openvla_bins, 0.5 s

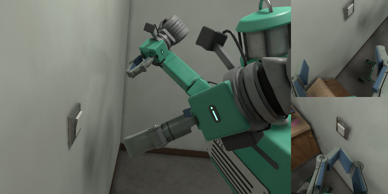R -42 -71 709, -63 68 -36, -66 -24 71, 0. L 23 47 342, -65 35 68, 64 -22 73, 116. Camera 1528, 10 -91 -39

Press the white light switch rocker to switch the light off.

104 176 96 131 158 161 0 128 128 127 128 128 128 255
